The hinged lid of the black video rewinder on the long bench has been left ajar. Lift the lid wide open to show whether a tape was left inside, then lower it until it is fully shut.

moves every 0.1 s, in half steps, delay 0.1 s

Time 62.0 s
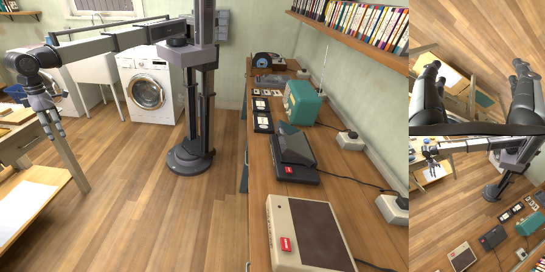C536 R350607415500600500558500419126t518426647i518574647m482574647r482426647e361546437

hold
R520500502497498499500t500506500i500494500m500494500r500506500
R547500503495496497500t500512500i500489500m500489500r500511500
R580500507492492496500t500511500i500489500m500489500r500511500
R602498508492490494500t500509499i500490499m500490499r500510499
R613498511491490492500t500506500i500489500m500489500r500511500
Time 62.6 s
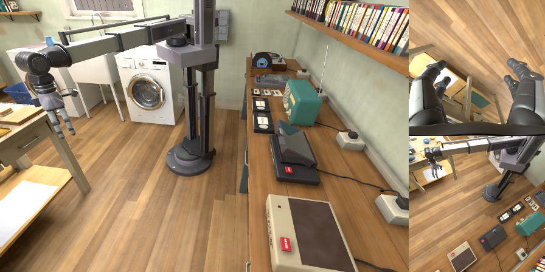C536 R365607416503600495562495422105t518439647i518561647m482561647r482439647e373546442

R617498509489490491500t500505500i500489500m500489500r500511500
R617496509489490491500t500505500i500488500m500488500r500512500
R613496509491488491500t500507500i500491500m500491500r500509500
R617496509491488491500t500508500i500496500m500496500r500504500
R615496510491488491500t500508500i500497500m500497500r500503500
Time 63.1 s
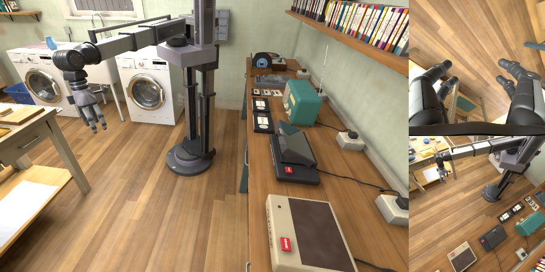C536 R395606418511599487568483429081t518449647i518546647m482546647r482454647e396546450

R615494510491488492500t500500501i500493500m500493500r500507500
R615494510491488491500t500511500i500476497m500476497r500524497
R616494512491488491500t500502500i500501500m500501500r500499500
R616494512492488490500t500502499i500507500m500507500r500493500
R614494513492488490500
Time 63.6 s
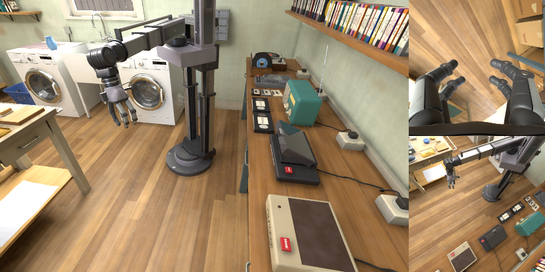C536 R426605421520596481574473438067t518456647i518539647m482539647r482461647e418546457

R616494512492488490500r500495500
R613492515492488490500
R613492515492488490500
R612490513492486490500
R612490513494486489500
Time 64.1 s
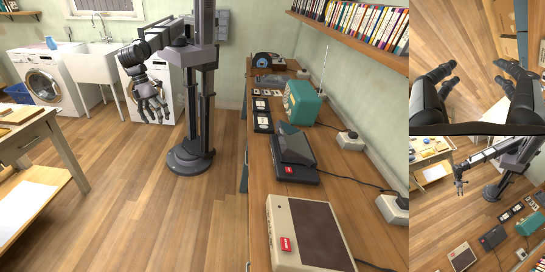C536 R456603424530593477577462449073t518455646i518544646m482544646r482456647e439546463

R613490515494488489500
R613490515494488489500
R613490517495486491500
R613490515495486491500
R611488516494488489500
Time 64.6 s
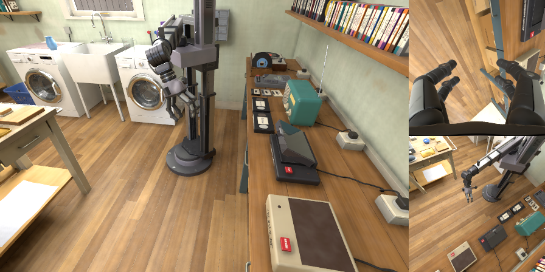C536 R486600428540589477580454461073t518455646i518544646m482544646r482456647e460546467

R611488516496488489500
R613488517496488489500
R615488516496488489500
R611486516496488489500
R611486516496486489500
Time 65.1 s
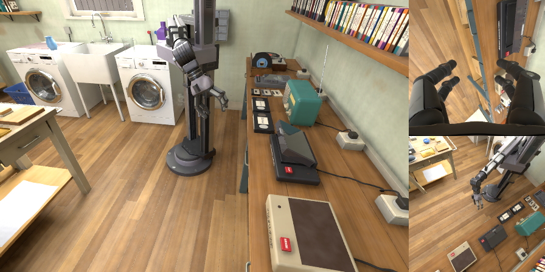C536 R516597432551584479578445471073t518455646i518544646m482544646r482456647e480546470

R614486515496486489500
R613486515498488488500
R610486514498488488500
R612486513498488488500
R613486511498490488500
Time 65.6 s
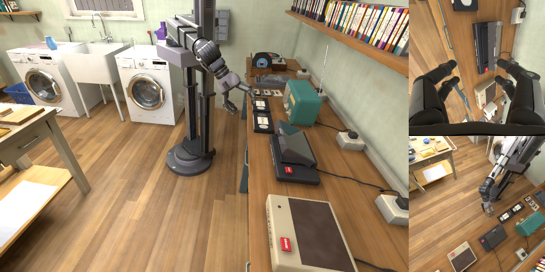C536 R546594436561578483575437481073t518455646i518544646m482544646r482456647e500546470

R614484508498490488500
R605484505499490490500
R594486504499492490500
R575488503499494492500
R557492500500496494500
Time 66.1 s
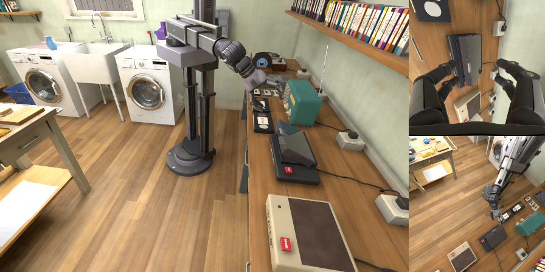C536 R572590438568572487571431487073t518455646i518544646m482544646r482456647e519546469

R535494499501496496500
R515496499
hold
hold
hold
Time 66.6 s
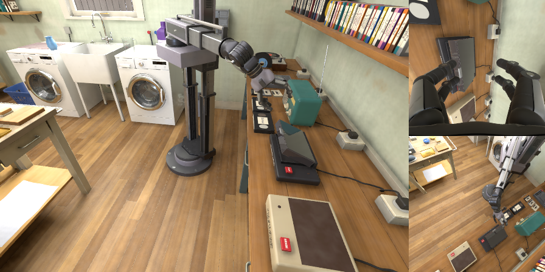C536 R576589438570571489570429488073t518455646i518544646m482544646r482456647e523546468

R500504500
R500516500e501516502
R500532500e501532502
R500546500e503542501
R500556500e504546501
R500558500e506546500
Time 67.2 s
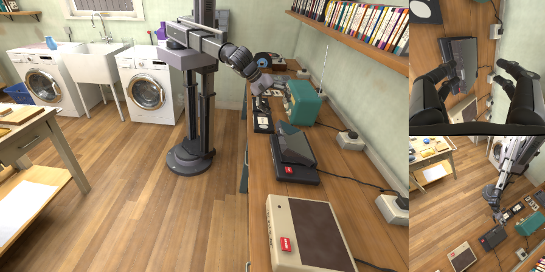C536 R576596438569571489570430488073t518455646i518544646m482544646r482456647e523554468

R500556500e504546501
R500554500e503546501
R500554500e501546502
R500552500e500546500
R500552500e500546500
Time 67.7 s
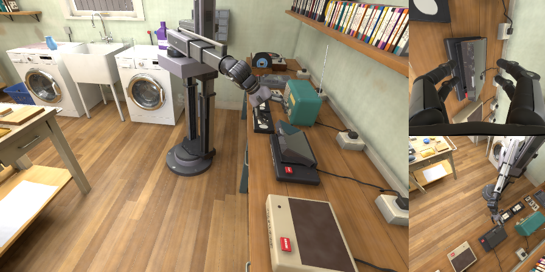C536 R576609438568572489571431488073t518455646i518544646m482544646r482456647e524566467

R499544498e496546501
R499532498e494536502
hold
hold
hold
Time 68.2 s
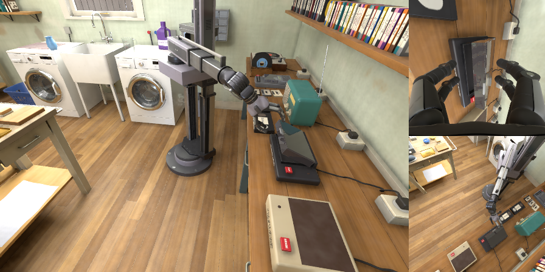C536 R576617438570571489570429488073t518455646i518544646m482544646r482456647e523574467

hold
R503502501
R515508499499502504500
R529516499501502510500
R540520495503500514500
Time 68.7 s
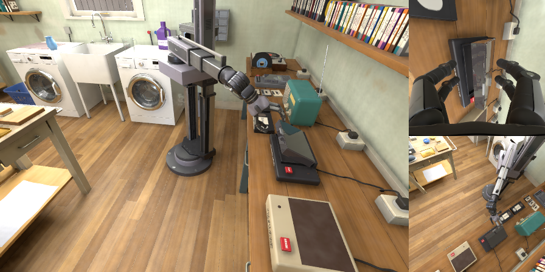C536 R578618438568572488571431488073t518455646i518544646m482544646r482456647e527574467

R544520494503500514500
R540516495502500512500
R537512496501500510500
R530504494501500502500
R523494494498500494500
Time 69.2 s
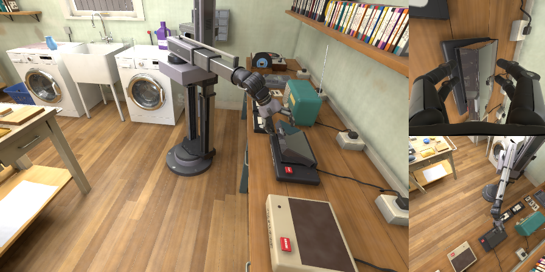C536 R588622436560579490578439487073t518455646i518544646m482544646r482456647e539574464

R516480497497500484500
R508470499497500478500
R504462501495500472500
R508456499494500470500t500502500
R516454497494500470500
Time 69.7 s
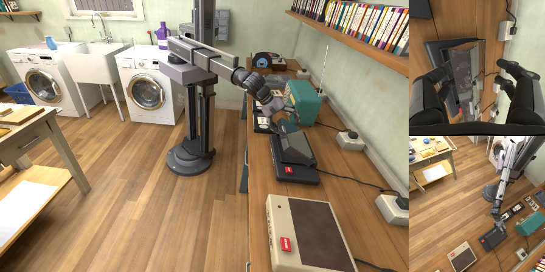C536 R592615436572568487567427489074t518454646i518544646m482544646r482456647e535574466

R526452496496500470500
R534452495495500472500t500502500
R538454494496500474500
R546460493497500478500
R554466491498500482500
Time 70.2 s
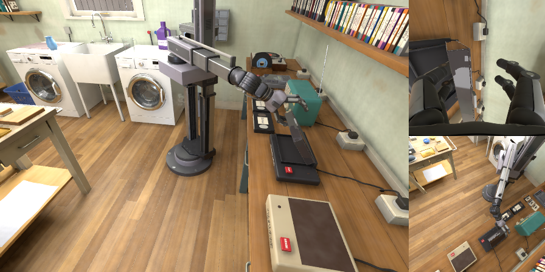C536 R600603434587548485547412492072t518456646i518544646m482544646r482456647e536574465

R558474491497500486500t500501501
R558478489498500488500
R554484491497500492500
R550492492498500494500t500501500
R542496492
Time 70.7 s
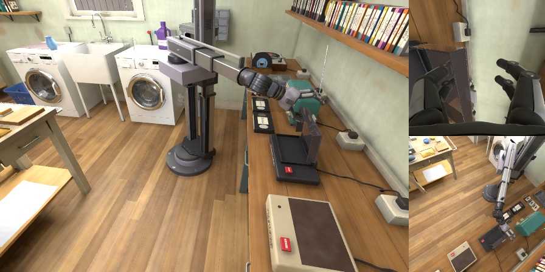C536 R615597432591538484538408494072t518456647i518544646m482544646r482456647e547574463

R532498494
R518500496500500500500t500500499
hold
Rt500499500
hold
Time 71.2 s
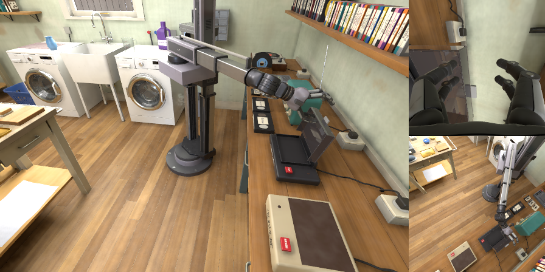C536 R620597431591538484537407494072t518456647i518544646m482544646r482456647e551574462

R498502501501500502500
R494518502503500509500
R491536503504500520500
R492548503504500526500
R494552500505500528500
R484546501504500526500
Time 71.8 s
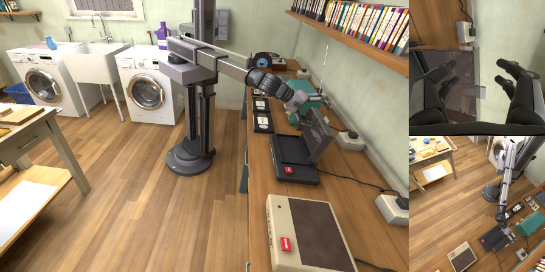C536 R618605431585551486550414491072t518456647i518544646m482544646r482456647e553574461

R470534504503500520500
R458520508502500512500
R453510509
R444506510501500504500i500499500m500499500
R440508510501500504500
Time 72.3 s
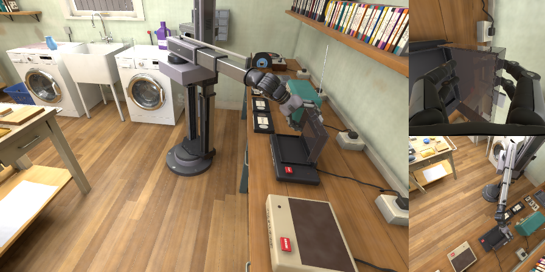C536 R609611433578561487560421490073t518456647i518545646m482545646r482456647e547574463

R434512511501500508500
R432516510501500510500
R432520512503500514500
R434526511504500518500
R441534511503500522500
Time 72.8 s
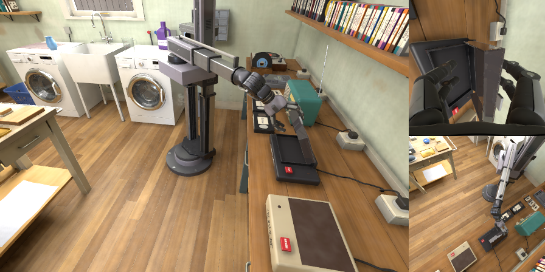C536 R591615436572568488567427488073t518456647i518545646m482545646r482456647e534574466

R448538509504500526500
R454542507506500532500
R460542507505500534500
R472540505505500534500
R480536504505500534500
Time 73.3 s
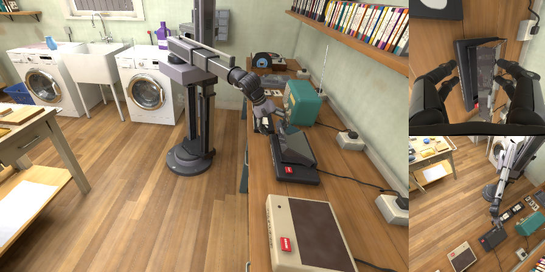C536 R578626438553585491583447486073t518456647i518544646m482544646r482456647e535574466

R488530502506500532500
R492522501504500526500
R496512499503500516500
hold
hold
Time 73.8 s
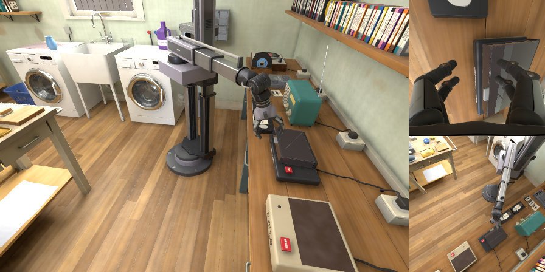C536 R575632439533594494593466484072t518456647i518544646m482544646r482456647e542574464

hold
R500502500
R500502500501500502500
hold
R500500500499500504500
R500502500
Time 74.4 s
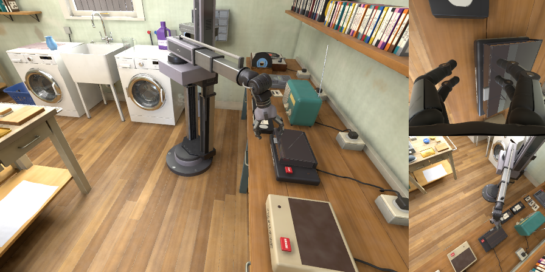C536 R575632439532595495593467484072t518456647i518544646m482544646r482456647e543574464

R500502500501500504500
R500504500
R500502500501500504500
R500502500
R500502500499500504500
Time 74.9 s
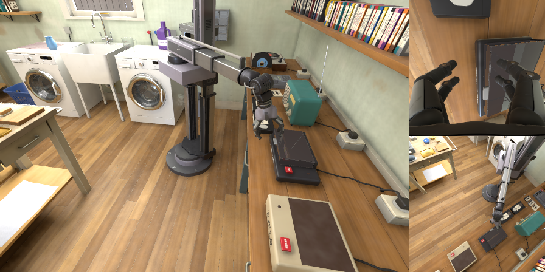C536 R575632439529596495594471484072t518456647i518544646m482544646r482456647e545574463

hold
R500500500500500500500
hold
hold
hold
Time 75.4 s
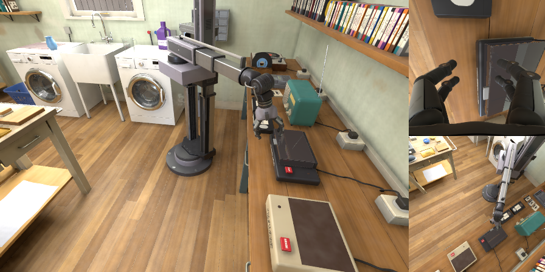C536 R575633439528596495594471484072t518456647i518544646m482544646r482456647e545574463

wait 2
R500500500499500498500t500499500i500501501m500501501
R499492498497500486500t500494500i500507501m500507501r500494500
R497480499496500474500t500488500i500512500m500512500r500488500
R494472500495500466500t500484500i500515500m500515500r500484500
R492466503494500464500t500483499i500517499m500517499r500482499
R488464502494500464500t500482499i500518499m500518499r500482499
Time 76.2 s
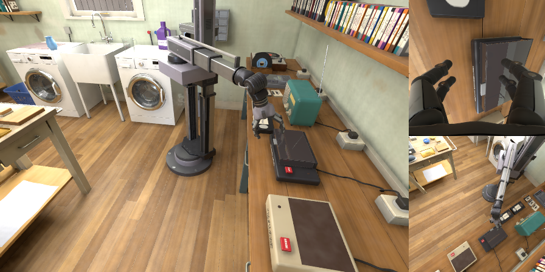C536 R575628438545589492587454485100t518441647i518558647m482558647r482442647e533573466

R484460503494500464500t500490501r500487500
R476454504494500462500t500495501i500507500m500507500
R468452506494500464500t500497500
R454448507494500464500t500498499
R446448509493500466500
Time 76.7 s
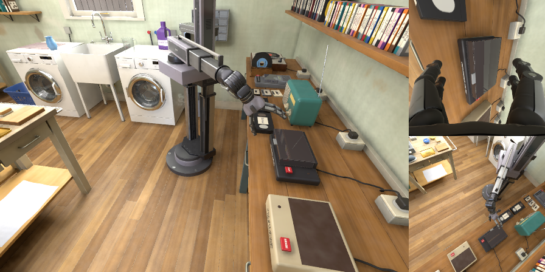C536 R570616439571569488568428488126t518426647i518574647m482574647r482426647e513573470

R442454509494500470500
R446466509497500478500
R468482504
R490494501499500496500
hold
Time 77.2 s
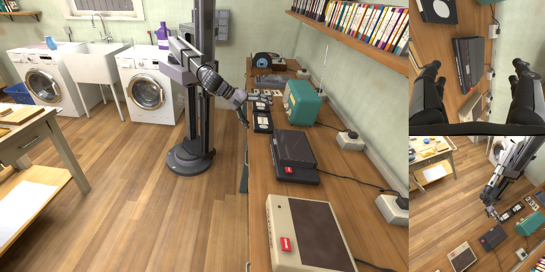C536 R558607441583554486554416491126t518426646i518574647m482574647r482426647e499573474

hold
hold
hold
hold
hold
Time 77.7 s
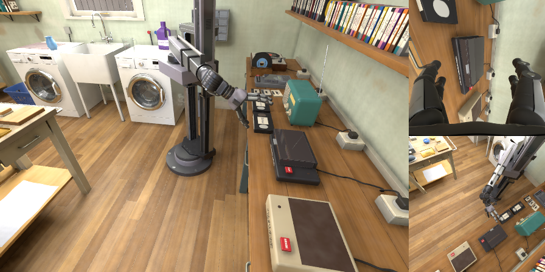C536 R558607441583554486554416491126t518426646i518574647m482574647r482426647e499573474

hold
hold
hold
hold
hold
